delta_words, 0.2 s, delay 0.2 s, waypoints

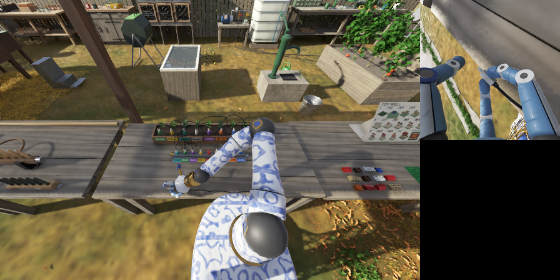R -212 779 278, -70 72 1, 72 70 2, 35, tips 0 -53 147, 11 -3 140, -13 -3 141. Base. Head 0 51. Camera 825, 0 78 63, 100 0 0

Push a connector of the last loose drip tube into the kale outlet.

R right 35 up 87 away 42 tipaway 14 ccw 12 tipright 13 close 1t500500500i479499488m521499487 B500500500 E500500
